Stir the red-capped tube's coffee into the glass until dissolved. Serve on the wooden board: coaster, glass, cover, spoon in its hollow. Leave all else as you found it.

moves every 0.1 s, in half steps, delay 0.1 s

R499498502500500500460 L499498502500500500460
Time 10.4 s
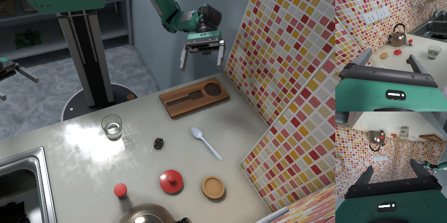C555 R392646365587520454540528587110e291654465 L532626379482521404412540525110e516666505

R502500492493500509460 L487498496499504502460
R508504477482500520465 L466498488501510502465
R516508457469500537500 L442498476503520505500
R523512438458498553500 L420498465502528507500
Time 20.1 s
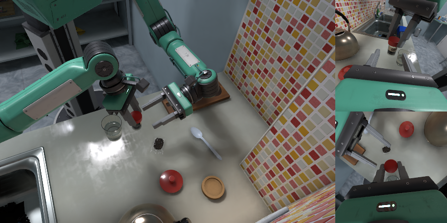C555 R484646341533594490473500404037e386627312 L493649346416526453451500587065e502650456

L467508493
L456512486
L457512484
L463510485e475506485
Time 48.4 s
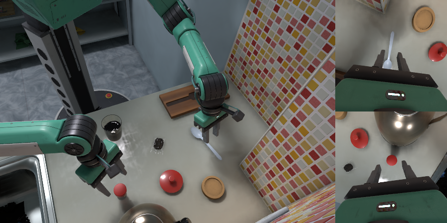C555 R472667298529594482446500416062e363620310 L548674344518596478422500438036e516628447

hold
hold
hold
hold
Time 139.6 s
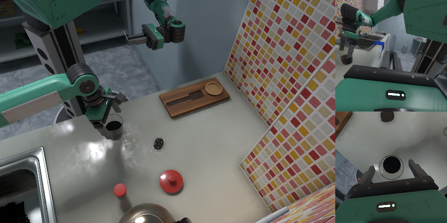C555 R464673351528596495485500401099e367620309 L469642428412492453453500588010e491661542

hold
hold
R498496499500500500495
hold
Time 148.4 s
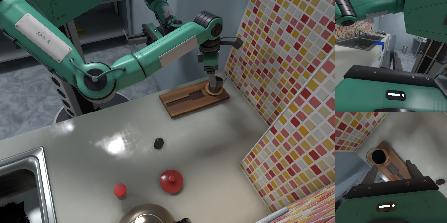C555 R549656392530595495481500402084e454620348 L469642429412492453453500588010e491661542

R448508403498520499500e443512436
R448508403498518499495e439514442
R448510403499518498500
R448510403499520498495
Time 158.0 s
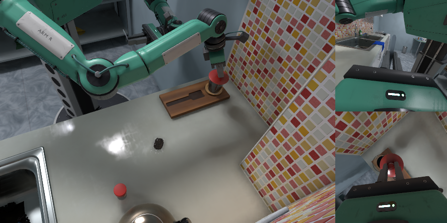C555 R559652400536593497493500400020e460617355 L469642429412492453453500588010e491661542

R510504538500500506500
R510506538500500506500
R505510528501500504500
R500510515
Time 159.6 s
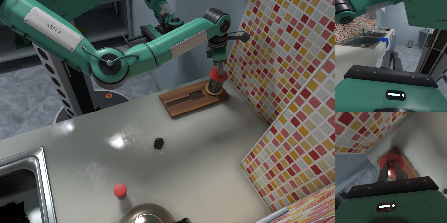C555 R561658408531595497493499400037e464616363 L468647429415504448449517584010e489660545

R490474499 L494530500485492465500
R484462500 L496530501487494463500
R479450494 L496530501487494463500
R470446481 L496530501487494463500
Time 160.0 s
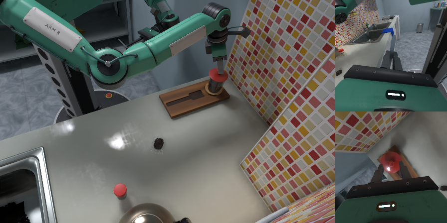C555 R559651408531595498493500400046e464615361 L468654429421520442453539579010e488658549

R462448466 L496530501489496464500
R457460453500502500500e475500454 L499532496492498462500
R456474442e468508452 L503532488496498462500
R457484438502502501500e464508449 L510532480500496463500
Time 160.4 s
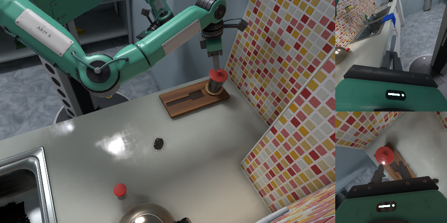C555 R550642399531595497492499400046e459614350 L468661428430537439464556575010e488657551

R457486436e461506446 L516532473502496461500
R455488438500502500500e460506449 L523532463506494462500
R453486437500504500500e458504451 L530532452512492466500
R450488440e457502453 L537530440517490469500e526524422
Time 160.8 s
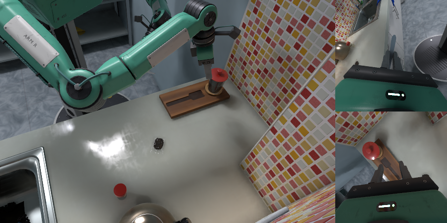C555 R541639385531595497490500400046e450615339 L474668420446557438477561576010e492659544

R446488441499502502500e455504452 L547528428523486471500e531526403
R443488443500502500500 L554526419525482476500e535520387
R444486447500502500500 L557522416527482478500e537510384
R441488452500502500500 L561518422530482483500e540500380
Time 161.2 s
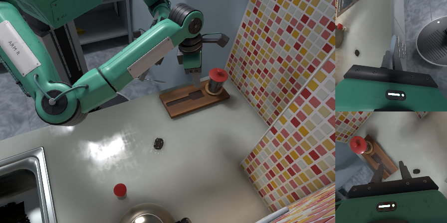C555 R530637373531595497489500401046e439616328 L485675404465576445478550584010e499663521

R438486456500504500500 L568512434534484491500e542488385
R435488457 L574506452535486499500e544478400
R435486459499502502500 L577498469534486505500e546468417
R436486461499502502500 L582492488535488510500e546462432
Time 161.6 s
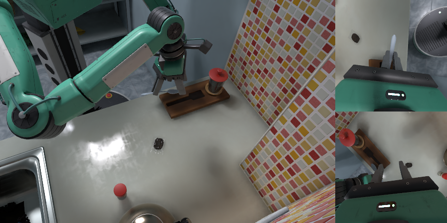C555 R516635363531595496487500401046e426617320 L502676392471588463469528591010e509659500

R439488464 L585486501535488510500e545458442
R446490470500502500500 L587486508534488505500e545456450
R455492475 L580492510531488502500e550450462
R469492483 L552510508520492501500e542458483
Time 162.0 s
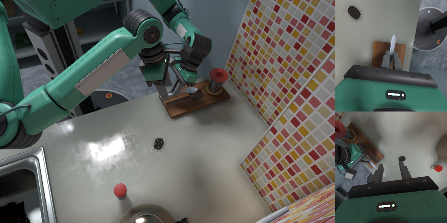C555 R505633356531595496486500401046e415616314 L520674393469593483460503591010e518650489

R480494490 L526524505e519478497
R488496497 L507520504502500499500
hold
hold
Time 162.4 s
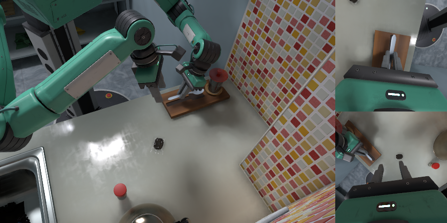C555 R502632355531595496486500401046e412616313 L523678393469594487459499591010e521647489

hold
hold
hold
hold
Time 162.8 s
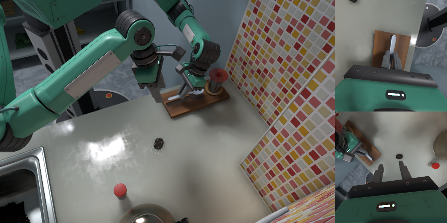C555 R502632355531595496486500401046e412616313 L523678393469594486459500591010e521647489

hold
hold
R499498504
L499498504
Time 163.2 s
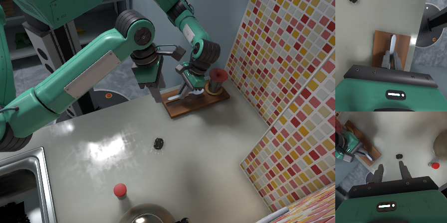C555 R502632355531595496486500401046e412616313 L523678393469594486459500591010e521647489

R499498504
hold
hold
L499510502
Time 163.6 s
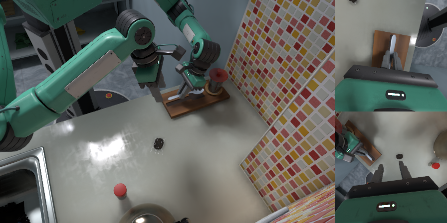C555 R502632355531595496486500401046e412616313 L523678393469594486459500591010e521647489

L499520502501500498500
L499522502
L498516501501500498500
L498514501
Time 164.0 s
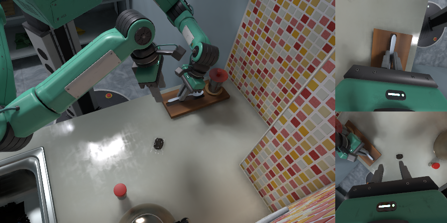C555 R502632355531595496486500401046e412616313 L523682393470595487458499591010e520648490

L499512502
L499506502
hold
hold
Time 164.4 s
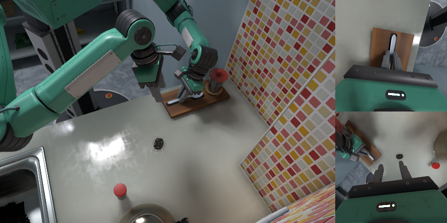C555 R502632355531595496486500401046e412616313 L523684393470595487459500591010e520648490

L498498501500500500516
hold
hold
L499498502
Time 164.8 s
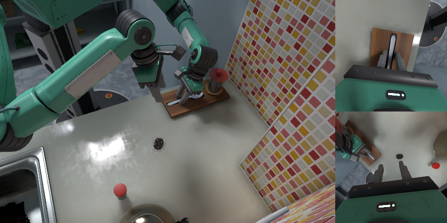C555 R502632355531595496486500401046e412616313 L523684393470595487459499591026e520648490

L503488503
L509470507
L496454507500500500534
L467446507
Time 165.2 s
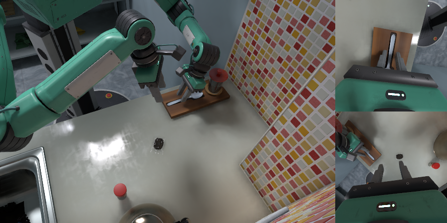C555 R502632355531595496486500401046e412616313 L524679394470595487458499591034e521647490

L435452509e511492505
L409466508e503500505
L395476506e492508498
L391480503e498500493
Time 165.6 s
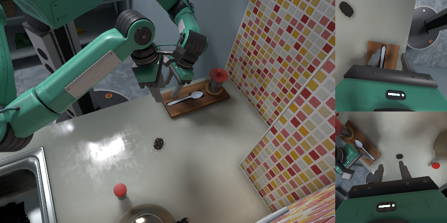C555 R502632355531595496486500401046e412616313 L506671395471595487458500591060e522647491

L395482504e499500487
L403482504
L420484505
L443488503
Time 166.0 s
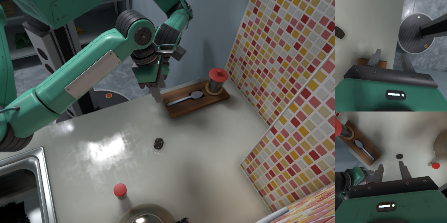C555 R502632355531595496486500401046e413616313 L486668396471595487458499591060e520648488

L466492501e502494492
L485496502e507490498
hold
hold
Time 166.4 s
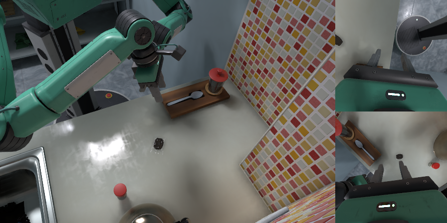C555 R502632355531595496486500401046e412616313 L482667396470595487458499591060e520647487

hold
hold
hold
hold
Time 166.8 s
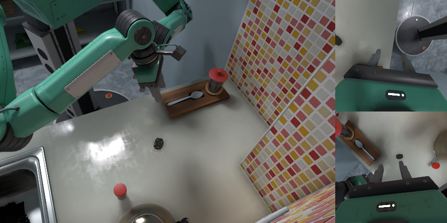C555 R502632355531595496486500401046e412616313 L482667396470595487459499591060e520647487

hold
hold
hold
hold
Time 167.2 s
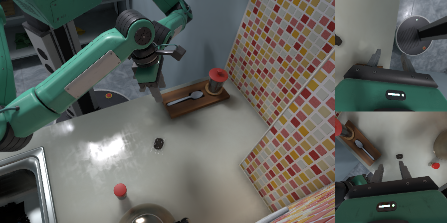C555 R502632355531595496486500401046e412616313 L482667396470595487459499591060e520647487

hold
hold
hold
hold
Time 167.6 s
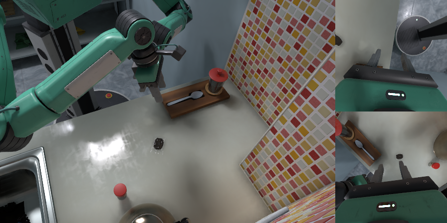C555 R502632355531595496486500401046e412616313 L482667396470595487459499591060e520647487

hold
hold
hold
hold
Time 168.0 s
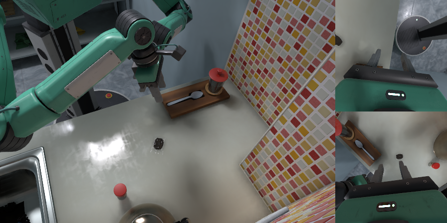C555 R502632355531595496486500401046e412616313 L482667396470595487459499591060e520647487

done
